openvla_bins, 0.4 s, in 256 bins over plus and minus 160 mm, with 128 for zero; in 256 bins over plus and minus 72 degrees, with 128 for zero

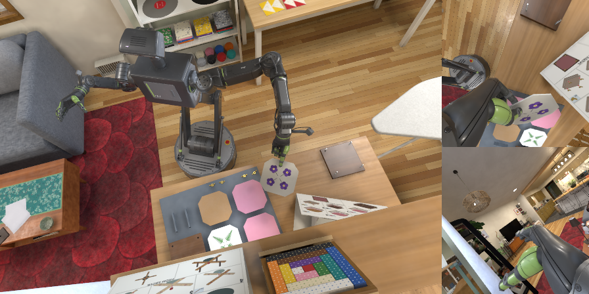R -730 -163 1300, 41 84 -35, -89 29 -35, 96, tips 15 -12 123, 21 106 124, 4 106 125, -13 107 122, -28 104 102. L 272 76 1195, -17 97 15, -26 10 -96, 0, tips 15 -38 124, 17 -51 125, 6 -45 63, -10 -43 56, -22 -42 51. Base. Camera 2226, -14 -40 -91

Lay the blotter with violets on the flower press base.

128 128 128 128 128 128 255 128 128 128 128 128 128 128 128 128 128 128 128 128 128 128 128 128 128 128 128 128 0 128 128 128 128 128 128 128 128 128 128 128 128 128 128 128 180 152 151
